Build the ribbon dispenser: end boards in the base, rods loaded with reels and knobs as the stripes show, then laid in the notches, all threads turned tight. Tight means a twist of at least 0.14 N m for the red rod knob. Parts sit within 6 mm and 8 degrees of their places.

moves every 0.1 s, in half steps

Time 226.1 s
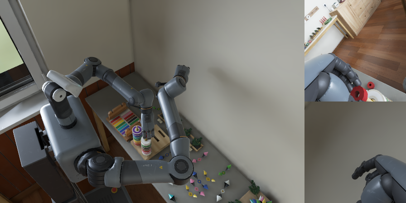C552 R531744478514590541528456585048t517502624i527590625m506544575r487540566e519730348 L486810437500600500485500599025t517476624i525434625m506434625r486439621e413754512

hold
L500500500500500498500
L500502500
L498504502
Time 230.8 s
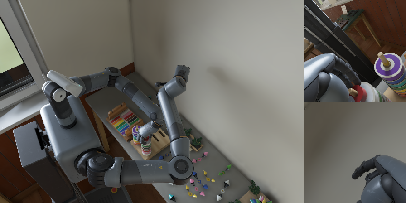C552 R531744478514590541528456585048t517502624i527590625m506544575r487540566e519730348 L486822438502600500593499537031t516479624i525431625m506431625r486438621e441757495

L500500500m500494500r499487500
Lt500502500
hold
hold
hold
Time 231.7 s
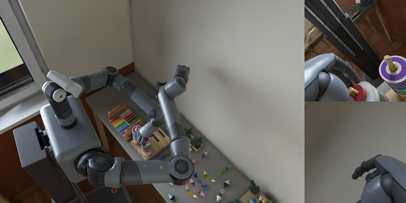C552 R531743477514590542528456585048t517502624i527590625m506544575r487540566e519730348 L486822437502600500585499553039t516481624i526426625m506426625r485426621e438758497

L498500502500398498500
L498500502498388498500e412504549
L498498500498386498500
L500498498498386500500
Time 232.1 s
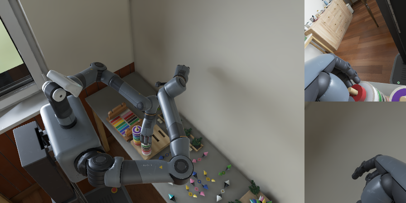C552 R530744478514590541528456585048t517502624i527590625m506544575r487540566e519730348 L486822438502600502519498598039t516481624i526426625m506426625r485426621e420760507

L500500498498386500500
L500500498498390498500
L499498496498396498500e418542492
L499498496498396498500
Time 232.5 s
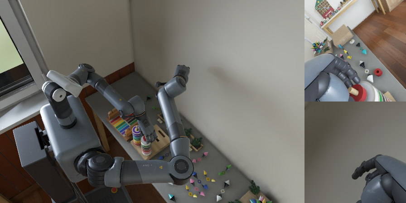C552 R531743478514590541528456585048t517502624i527590625m506544575r487540566e519730348 L485822438499600501433499574039t516481624i526426625m506426625r485426621e401764510

L500500498499392496500
L502500498501390496500
L502498498500388498500
L502498500500406498500
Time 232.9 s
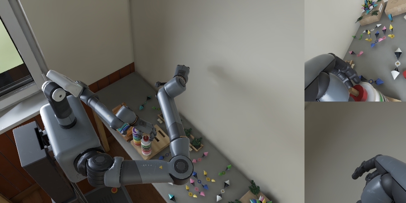C552 R530743478514590541528456585048t517502624i527590625m506544575r487540566e519730348 L486822437500600500400500502039t516481624i526426625m506426625r485426621e391784495

L502500500500432498500t500498500i500503500m500502500r500502500
L500500500500458500500t500494500i499506500m500506500r500506500
L500500500500476500500i499506500
L500500500502488500500t500495500i499506500m500506500r501506500
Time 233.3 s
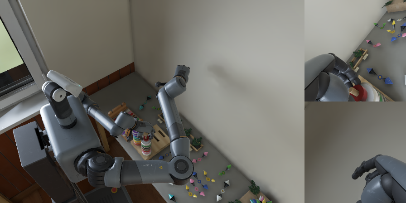C552 R531743478514590541528456585048t517502624i527590625m506544575r487540566e519730348 L486822437500600499403500474030t516477624i526430625m506430625r485430621e391793485

Lt501500500i499506500m500506500r501506500
Li500501500m500506500r501506500
Lt501495499i500503499m500501499r501506500
Lt501483496i499508497m500501498
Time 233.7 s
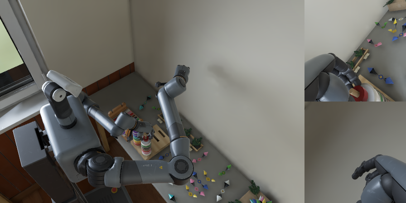C552 R531743478514590541528456585048t517502624i527590625m506544575r487540566e519730348 L486821437500600500404500473027t517477624i525433625m506434625r486438621e392793485

Lt502474493i499513496m500504498
Lt502472491i499516495m500507497
hold
Lt504474492i499517495m500509497
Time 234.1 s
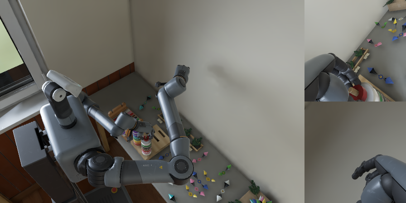C552 R531744478514590541528456585048t517502624i527590625m506544575r487540566e519730348 L486822437500600500404500473024t515474623i525433625m506433625r486440621e392793485

Lt505475492
L498500500500504500500
L498504500500520500500
L500508500500540500500
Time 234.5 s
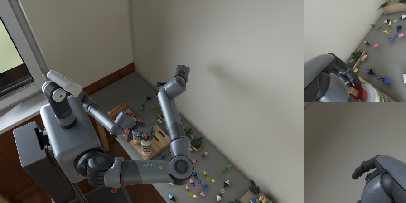C552 R530743477514590541528456585048t517502624i527590625m506544575r487540566e519730348 L486822437501600500401501483024t516474623i525433625m506434624r486440621e391792486

L500510500500568502500
L498510500500592502500
L498510502500600502500
L500510502500602502500
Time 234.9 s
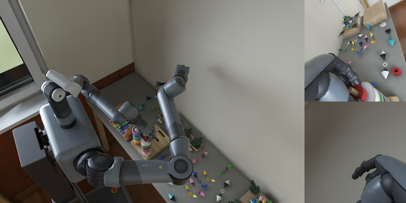C552 R530743478514590541528456585048t517502624i527590625m506544575r487540566e519730348 L486822437501600501413500549024t516474623i525433625m506434624r486440621e392778501

L500510502500602502500
L497508504498600502500
L497508504499600504500
L500508502499602504500
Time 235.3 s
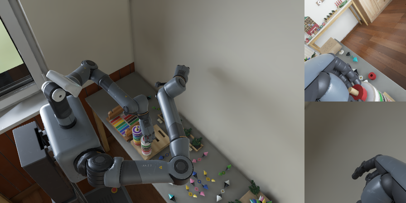C552 R530743478514590541528456585048t517502624i527590625m506544575r487540566e519730348 L486822438501600501470499595024t516474623i525433625m506434624r486440621e407759511

L500508502500604502500
R502500500 L500508502500604502500
L498508500500604502500
L498508500502602502500
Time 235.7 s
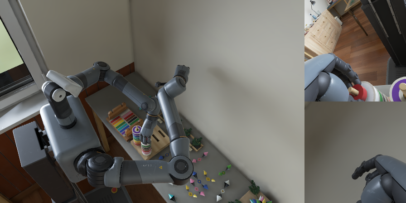C552 R530743477514590541528456585048t517502624i527590625m506544575r487540566e519730348 L486822437502600499546500589024t516474623i525433625m506434624r486440621e425757506

L500508502502602502500
L502508502502598502500
L500506502502580502500
L500506502502556500500
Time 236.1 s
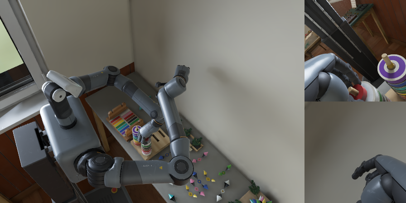C552 R531743477514590541528456585048t517502624i527590625m506544575r487540566e519730348 L486822437500600499590500543024t516474623i525433625m506434624r486440621e440757496

L500506502502530500500
hold
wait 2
Lt503480494i499513496m500505498
L500504500500498500500t501493499i500505499m500502500
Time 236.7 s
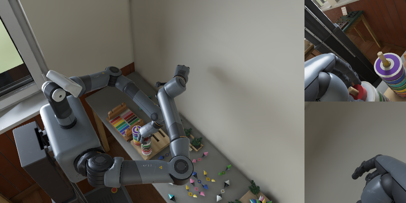C552 R530743477514590541528456585048t517502624i527590625m506544575r487540566e519730348 L486822438500600500593500536024t516474623i525433625m506434624r486440621e442756494

L500502500500480500500t500501500i500499500m500499500r500499500
L500502500500458500500t500501500i500499500m500499500r500498500
L498502502500430500500t500501500i500498500m500498500r500497500
L498500500500406500500t500502500i500498500m500498500r500497500e434504547
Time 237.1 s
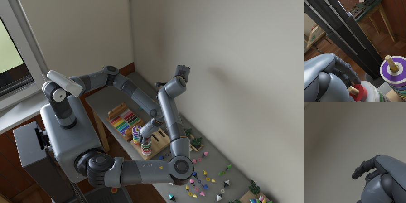C552 R531744477514590541528456585048t517502624i527590625m506544575r487540566e519730348 L486822437500600500578500563029t515477624i526431625m506432624r486438621e436758498

L498498500500396500500t501505500i501495500m500494500r499493500
L498498500500394498500i500495500r499490500
L500498500500394498500m500496500r499490500
L500498498498394500500
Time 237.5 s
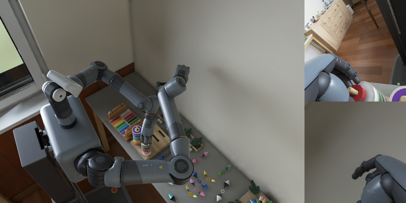C552 R530743478514590541528456585048t517502624i527590625m506544575r487540566e519730348 L486822438500600501509499600038t516481624i526426625m506426624r485428621e418758508

L500500498498396500500m500499500
L498500498500398498500
L499498496500400498500
L501498496498400498500
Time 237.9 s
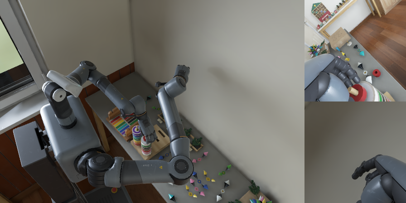C552 R531743478514590541528456585048t517502624i527590625m506544575r487540566e519730348 L486822438499600501437499578040t516482624i526425625m506425625r485425621e402762511

L501498496498396498500
L502498498501394496500
L502498498502394498500
L502498500500394498500
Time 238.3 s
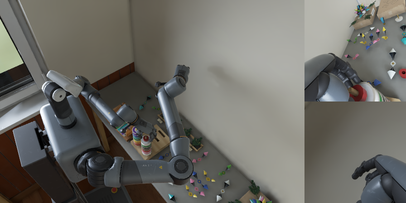C552 R530743478514590541528456585048t517502624i527590625m506544575r487540566e519730348 L486822437499600500401499511040t516482624i526425625m506425625r485425621e393782498

L502498500500412498500
L500500498502436498500t500498500i500503500m500502500r500502500
L500500500502460500500t500494500i499506500m500505500r501506500
L500500500502478500500i499506500
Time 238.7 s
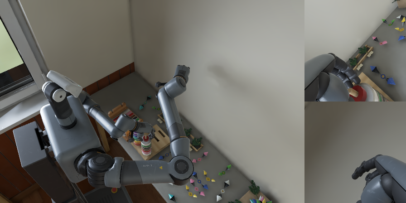C552 R531743477514590541528456585048t517502624i527590625m506544575r487540566e519730348 L486822437500600499408500461035t516480624i526428625m506427625r485427621e395794484

L500500500502490500500t500495500i499507500m500505500r501506500
Lt500496500i499507500m500505500r501506500
Lt500501500i500502499m500505500r501506500
Lm500505500r501506500
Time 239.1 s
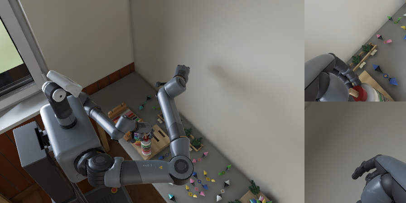C552 R531743478514590541528456585048t517502624i527590625m506544575r487540566e519730348 L486822437500600500410500457028t516477624i525433625m506433625r486435621e395794483

Lt501491498i499507498m500501499r500505500
Lt502480495i499512497m500502498
Lt502478494i499513497m500503498
L500502500500516500500
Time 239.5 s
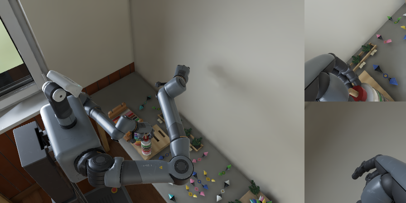C552 R531743478514590541528456585048t517502624i527590625m506544575r487540566e519730348 L486822437500600500410500457026t516476623i525434625m506433624r486440621e395794483

L500506500500536500500t503481495m500505498
L498510502500562500500t503479494i499515495m500506498
L498510502500588502500t503477493i499517495m500507498
L498508502500600502500t503475493
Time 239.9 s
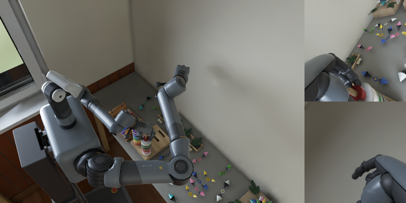C552 R530743477514590542528456585048t517502624i527590625m506544575r487540566e519730348 L486822437500600501400500501024t516474623i525434625m506433624r486440621e392786494

L500508502500602502500
L500510502500602502500
L500510502498602502500m500508497
L499508504498602502500
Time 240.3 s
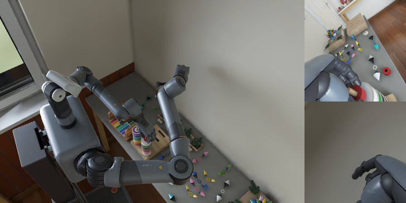C552 R530743478514590541528456585048t517502624i527590625m506544575r487540566e519730348 L486822437501600501423500563024t516474623i525434625m506433624r486440621e399765509

L499508506500600502500
L499508504500600502500
L500506502500602502500
L500506500500604502500
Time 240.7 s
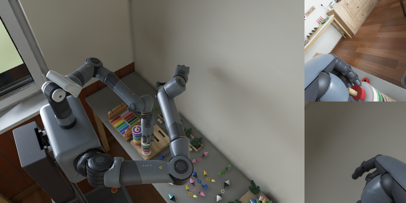C552 R530743477514590541528456585048t517502624i527590625m506544575r487540566e519730348 L486822437501600500497500600024t516474623i525435625m506433624r486440621e416755510

L500508500500604502500
L500508500502604502500
L500506500502602502500
L500506500502584502500
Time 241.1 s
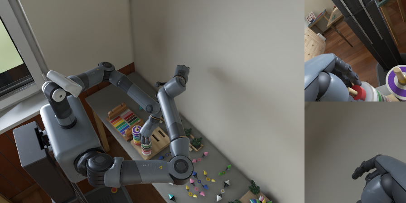C552 R530743478514590541528456585048t517502624i527590625m506544575r487540566e519730348 L486822438501600499568500574024t516474623i525435625m506433624r486440621e434755501

L500506500502560502500
L500506500502534502500
hold
hold
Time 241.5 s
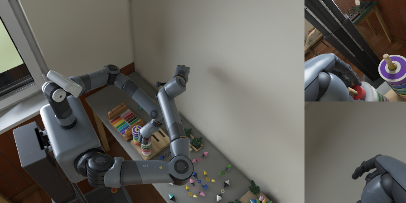C552 R530743477514590541528456585048t517502624i527590625m506544575r487540566e519730348 L486822437500600500586500552024t516474623i525435625m506433624r486440621e440755497

hold
Lt503479494i499514496m500506499
L500504500500498500500t501491498i500506498m500503499
L500502500500480500500t500501500i500499500m500500499
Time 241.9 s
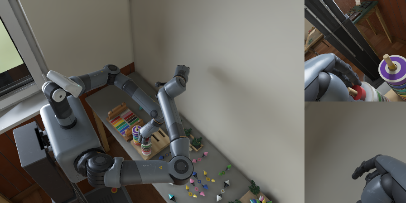C552 R530743478514590541528456585048t517502624i527590625m506544575r487540566e519730348 L486822438500600500585500552024t516474623i525434625m506433624r486440621e440755497

L500502500500454500500t500501500i500499500m500499500r500499500
L498502500500424500500t500501500i500498500m500498500r500497500e446502538
L498500500500400498500t500501500i500498500m500498500r500496500
L498498500500388498500t501504500i500495500m500496500r499494500
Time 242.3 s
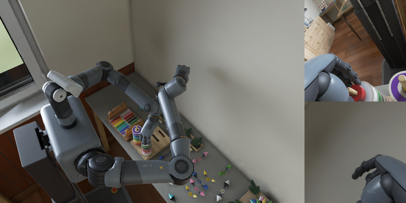C552 R531744478514590541528456585048t517502624i527590625m506544575r487540566e519730348 L486823437501600501537499593030t515477623i525431625m506430624r486437621e429756504

L498496500500386500500t501505500i501493500m500494500r499490500
L498496500500390500500t501504500m500496500r499490500
L498500498498394498500t501501500r499492500e407522516
L499500496498398498500
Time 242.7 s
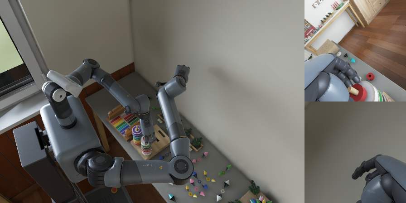C552 R531743478514590541528456585048t517502624i527590625m506544575r487540566e519730348 L486822438500600501457499590039t517481623i526425625m506426624r485426621e409757511

L501498496498400498500m500500501e422562484
L501498496500396498500i500501500
L500500498500390498500
L502498498500386498500
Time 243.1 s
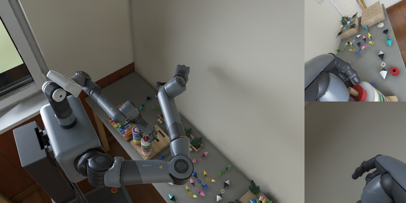C552 R530743478514590541528456585048t517502624i527590625m506544575r487540566e519730348 L486822437499600500405499533039t517481623i526426625m506426625r485425621e394774505

L502498500500384498500
L502498500500398498500
L502498498502424498500
L500500500502450500500t500496501i499506500m500506500r501506500
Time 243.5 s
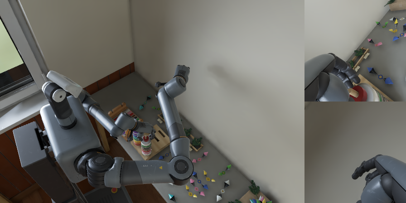C552 R531743477514590541528456585048t517502624i527590625m506544575r487540566e519730348 L486822437500600499406500467038t517481623i526426625m506426625r485425621e393792487

L500500500502470500500
L500500500502486500500t500495500i499506500m500506500r501506499
Lt500494500i499507500m500506500r501506499
Lt500494500i499507500m500506500r501506500
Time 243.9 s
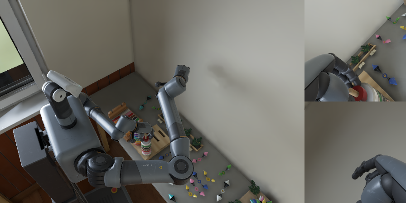C552 R531743478514590541528456585048t517502624i527590625m506544575r487540566e519730348 L486822437500600500409500458027t517477624i525433625m506433625r486434621e395795482

L500500500500500500500t500495499i500503499m500502499r501506500
Lt501484496i499507497m500503498r500505500
Lt502475492i499512496m500506497
L500502500500510500500t503473491i499515495m500508497
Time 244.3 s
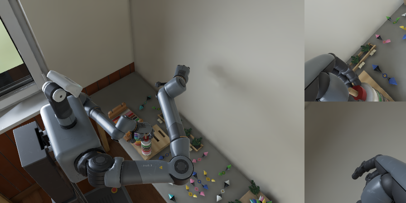C552 R531743478514590541528456585048t517502624i527590625m506544575r487540566e519730348 L486822437500600500409500459024t516474624i525434625m506433625r486439621e395795482

L500506500500528500500t503474491i499517495m500510497
L498508500500554500500r500501500
L498510500500582500500t504475492
L498510502500598502500r500501500
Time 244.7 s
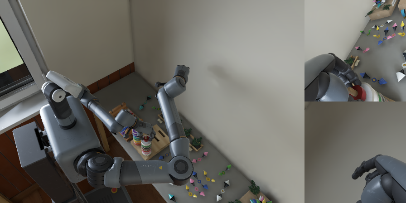C552 R530743477514590542528456585048t517502624i527590625m506544575r487540566e519730348 L486822437501600500400501496024t516474623i525434625m506433625r486440621e392787493

L497510504500602502500
L500510502500602502500
L500510502500602502500
L499508504500602502500
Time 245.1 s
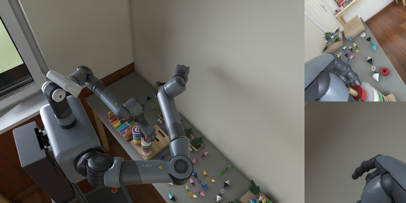C552 R530743478514590541528456585048t517502624i527590625m506544575r487540566e519730348 L486822437501600501426500567024t516474623i525434625m506433625r486441621e398767508

L499508504500602502500
L499510504499600504500
L499508504499602504500
L500508502500602502500
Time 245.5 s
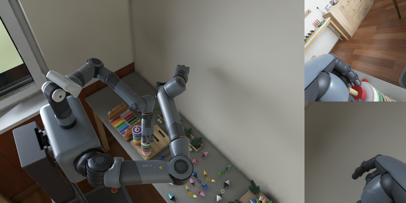C552 R530743477514590541528456585048t517502624i527590625m506544575r487540566e519730348 L486822437501600501502499600024t517474623i525434625m506433625r486441621e415755510

L500508500500602502500
L500506500500604502500
L500506502500604502500
L500508500502590502500
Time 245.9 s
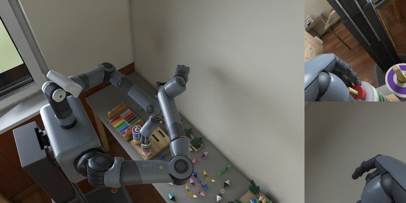C552 R530743478514590541528456585048t517502624i527590625m506544575r487540566e519730348 L486822437501600499570500571024t517474623i525434625m506433625r486441621e433756502

L500508500502568502500
L500506500502542502500
L500506502502518500500
hold
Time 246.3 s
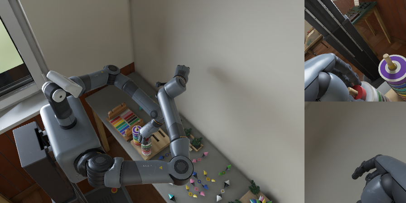C552 R530743477514590541528456585048t517502624i527590625m506544575r487540566e519730348 L486822437500600500586500551024t517474623i525434625m506433625r486441621e440756497

hold
hold
hold
Lt502487497i499509498m500505499
L500504500500496500500t501500500i500501500m500501500
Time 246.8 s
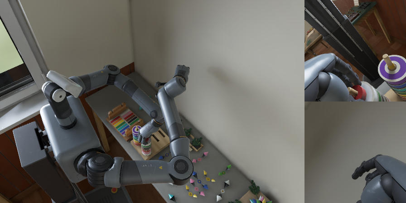C552 R530743477514590541528456585048t517502624i527590625m506544575r487540566e519730348 L486822438500600500586500551024t517474623i525434625m506433625r486441621e440755497

L500504500500478500500t500501500i500499500m500499500r500499500
L500504500500456500500t500501500i500498500m500498500r500498500
L498502500500424500500t500501500i500498500m500497500r500497500e446502536
L498498502500398498500t500502500i500497500m500497500r500496500
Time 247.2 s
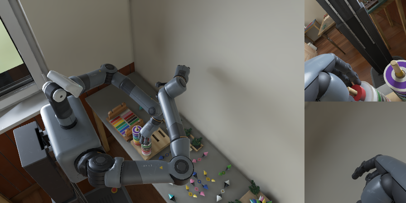C552 R531743477514590541528456585048t517502624i527590625m506544575r487540566e519730348 L486823437500600500564500577029t516477624i525432625m506431625r486439621e433756501

L498498500500388498500t500506499i501492499m500493499r499489500
L498498500500388500500t500505500i501494500m500495500r499489500
L498498500498392500500t500503500m500497500r499491500
L500498498498398498500
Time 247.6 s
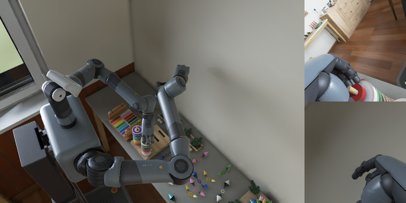C552 R530743478514590541528456585048t517502624i527590625m506544575r487540566e519730348 L486822438500600501486499599040t516482623i526425625m506425625r485427621e414756510

L501500496498400498500i500501500r500498500
L499500496498402498500t501499500
L499498496500400498500
L501498496500392498500
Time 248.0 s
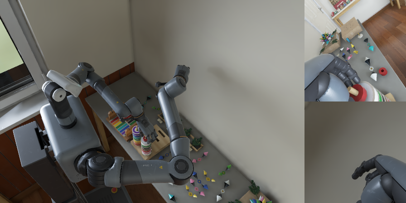C552 R531743478514590541528456585048t517502624i527590625m506544575r487540566e519730348 L486822437499600500422499563039t517481624i526426625m506425625r485426621e399765509

L502498498500386498500
L502498500500384498500
L502498500502396498500
L502500500502422498500
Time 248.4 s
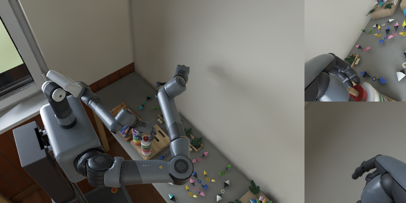C552 R530743478514590541528456585048t517502624i527590625m506544575r487540566e519730348 L486822437500600499401500485039t517481624i526426625m506425625r485426621e393787492

L502500500502448498500t500495500i499507500m500506500r500505500
L500500500502470500500
L498500500502484500500i499507499m500506499r500505500e512510490
Lt500496500i499507499m500506499r500505500
